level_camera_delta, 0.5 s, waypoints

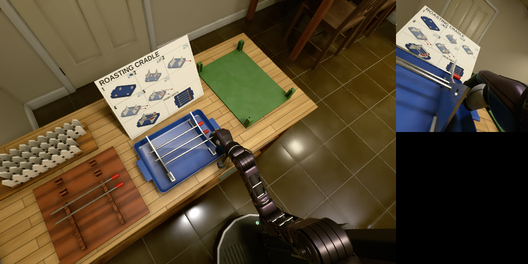R 116 855 370, -36 86 36, -28 -46 84, 0, tips 12 43 101, 19 40 104, 4 41 105, -8 37 48, -18 35 42. Base. Camera 1695, 6 91 42, 100 -6 0

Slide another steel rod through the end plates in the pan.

R502500501500499501500t505524484i495483490m500489493r500501500l500500500 B500500501
